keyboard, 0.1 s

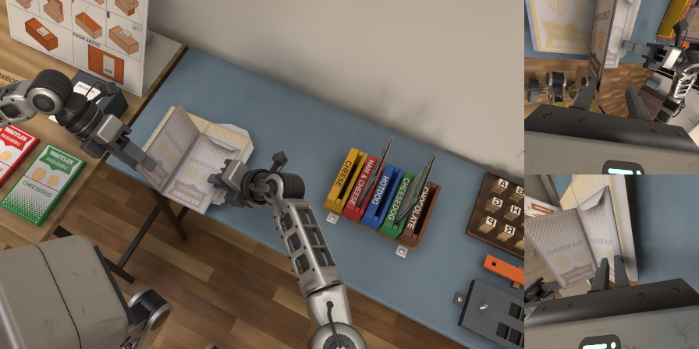R -102 863 372, -67 65 36, 58 76 -29, 10. L -240 768 368, 59 75 -29, 67 -66 -33, 51. Base. Camera 906, 0 91 41, 100 0 0

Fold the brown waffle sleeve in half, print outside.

R> z2 L> d13 s7 k1 l2 x6
